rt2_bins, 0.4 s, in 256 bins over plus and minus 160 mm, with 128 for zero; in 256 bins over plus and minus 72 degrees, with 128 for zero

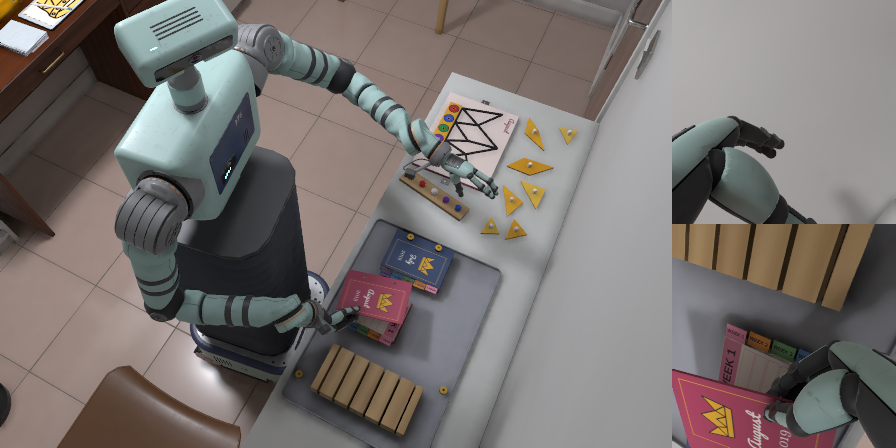R 396 -131 89, 66 74 -14, 3 -22 -98, 0, tips 13 35 104, 20 44 105, 6 44 105. L 593 199 228, 63 -20 -75, -72 22 -66, 81, tips 13 10 103, 18 -89 104, 3 -90 105. Base. Camera 547 -639 1438, -18 46 -87, 94 33 -2

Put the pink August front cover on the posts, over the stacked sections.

0 124 129 113 140 138 117 254 128 128 128 128 128 128 128 128 128 128 128 128 128 128 128 0 128 128 128 128 128 128 128 128 128 128 128 128
